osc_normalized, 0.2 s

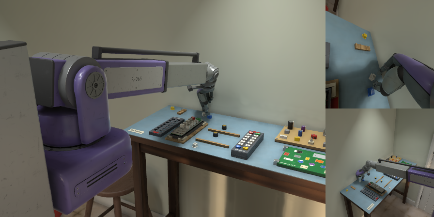R 893 84 31, 12 -13 -99, 72 69 0, 6, tips 15 30 121, 15 65 122, 6 37 86, -9 31 78, -19 32 71. Base. Camera -411 -571 559, 78 53 -34, 55 -83 -3

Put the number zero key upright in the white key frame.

[-0.002, 0.011, -0.047, 0.000, 0.001, 0.005, 0.86, 0.000, 0.000, 0.000, 0.000, 0.000, 0.000, 0.000, 0.000, 0.000, 0.000, 0.000, 0.000, 0.000, 0.000, 0.000, 0.000, 0.000, 0.000]
